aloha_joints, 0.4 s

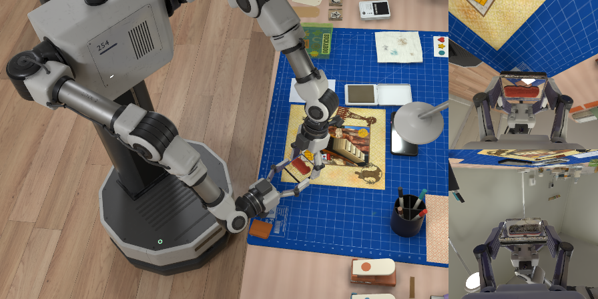R joints 88 -18 57 110 -78 -152, 622 149 153, 9 100 0, -100 9 0, 71. L joints 118 -2 82 25 -40 -114, 625 181 160, -2 -25 -97, 100 -9 0, 71. Torso joints 684. Camera 1236 -440 1448, -51 31 -80, 65 75 -12
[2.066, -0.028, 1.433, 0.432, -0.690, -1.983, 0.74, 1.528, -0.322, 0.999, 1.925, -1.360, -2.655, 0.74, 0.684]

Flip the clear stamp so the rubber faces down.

[2.066, -0.028, 1.431, 0.432, -0.693, -1.983, 1.00, 1.528, -0.323, 0.998, 1.926, -1.359, -2.655, 0.62, 0.684]
